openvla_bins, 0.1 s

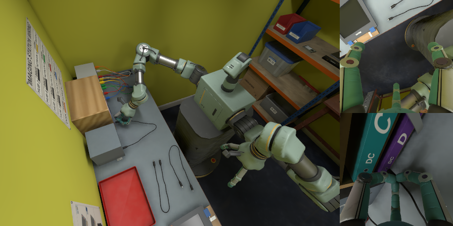R -323 53 997, -64 64 42, 62 12 77, 1, tips 0 -8 130, 8 2 134, -9 2 134. L 263 202 605, -9 56 82, -49 -74 45, 142, tips 0 82 147, 71 -41 147, -71 -41 147. Base. Camera 1714, 9 -56 -82

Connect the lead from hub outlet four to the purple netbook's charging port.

128 128 128 128 128 128 0 128 128 128 128 128 128 128 128 128 128 128 128 128 128 128 255 128 128 128 128 128 128 128 128 128 128 128 128
